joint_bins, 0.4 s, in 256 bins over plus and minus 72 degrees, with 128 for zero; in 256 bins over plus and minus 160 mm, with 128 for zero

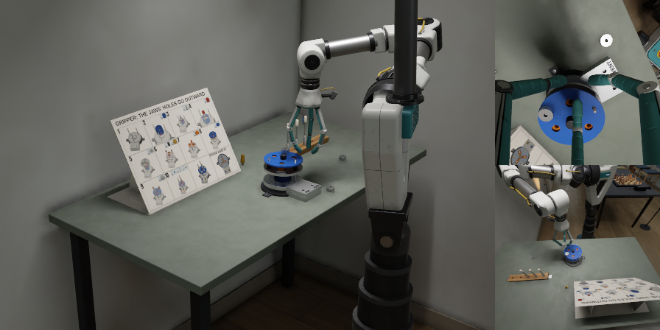R joints 41 104 -43 121 -84 80 106, 334 -427 130, 0 0 -100, -10 99 0, 35, tips 0 -24 199, 21 12 200, -21 12 199. Torso joints 305. Base. Camera -204 1749 1043, 29 -87 -40, -95 -32 1

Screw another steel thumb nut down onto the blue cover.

129 138 115 138 127 115 69 51 128 128 128 128 128 128 128 128 128 128 128 128 128
